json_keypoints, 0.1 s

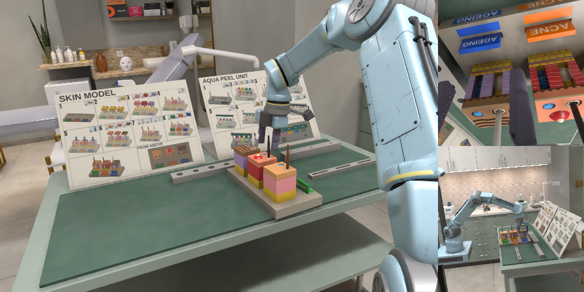R 624 -128 111, 1 12 -99, -100 -8 -1, 56. Camera -77 265 409, 89 -30 -34, -34 -94 -7
{"arm": {"points": [623.8, -142.5, 229.8, 662.3, -125.5, 111.1, 586.6, -131.2, 110.1]}}

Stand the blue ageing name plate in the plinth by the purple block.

{"arm": {"points": [611.3, -139.5, 277.7, 657.5, -121.9, 159.2, 565.8, -128.8, 158.0]}}
